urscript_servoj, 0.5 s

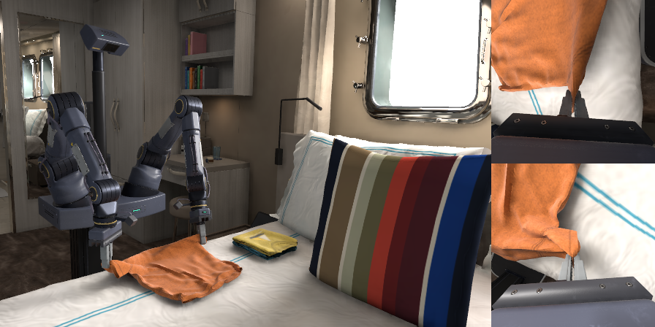R joints -7 49 -14 92 -15 40 -28, 515 -215 64, 0 0 -100, 61 -79 0, 4. L joints -13 49 -19 114 -43 -1 -65, 484 173 33, 33 -10 -94, -90 28 -34, 5. Torso joints 423. Base. Camera 1556 -658 548, -71 69 -15, 70 72 3
servoj([-0.1161, 0.8619, -0.2388, 1.6005, -0.2610, 0.6939, -0.4910]) # right
rq_move(246) # right
servoj([-0.2264, 0.8590, -0.3387, 1.9866, -0.7526, -0.0128, -1.1319]) # left
rq_move(244) # left
set_torso([0.423])
set_base([0.000, 0.000, 0.0000])

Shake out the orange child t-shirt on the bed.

servoj([-0.1559, 0.8179, -0.3739, 1.7475, -0.1437, 0.5856, -0.2541]) # right
rq_move(255) # right
servoj([-0.2259, 0.8617, -0.3385, 1.9851, -0.7529, -0.0127, -1.1322]) # left
rq_move(253) # left
set_base([0.000, 0.000, 0.0001])
